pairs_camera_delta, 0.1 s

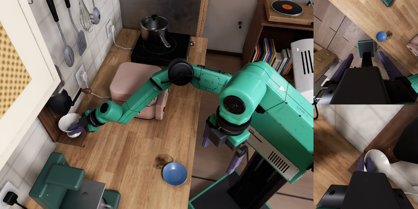R -357 112 994, -81 38 45, -29 -92 26, 8. L 156 131 608, 0 65 76, -55 -63 55, 80. Camera 949, 0 -65 -76

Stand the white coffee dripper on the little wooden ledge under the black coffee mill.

R: position x=+1 y=+5 z=+6 rotation rx=+0.2 ry=-0.1 rz=+0.0 grip=-8 | L: position x=+0 y=+0 z=+0 rotation rx=+0.0 ry=-0.1 rz=+0.1
